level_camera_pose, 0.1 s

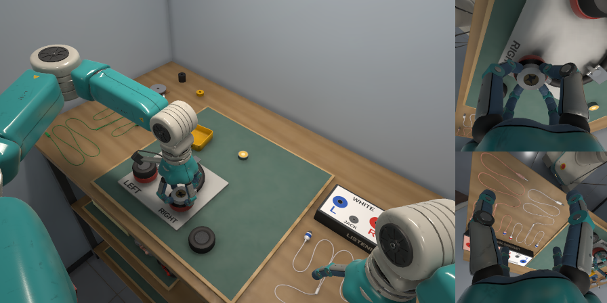R 206 481 162, 0 100 0, -57 0 82, 126, tips 0 -73 123, 72 0 123, 0 72 123, -72 0 123. L -84 599 466, 0 100 0, -63 0 77, 40, tips 0 26 122, 26 0 122, 0 -27 122, -27 0 122. Base. Camera 1458, 3 70 71, 100 -5 0
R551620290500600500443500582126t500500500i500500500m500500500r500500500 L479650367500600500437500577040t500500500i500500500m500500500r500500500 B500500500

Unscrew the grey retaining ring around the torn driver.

L479650367500600500434500575041t500502500i502500500m500498500r498500500
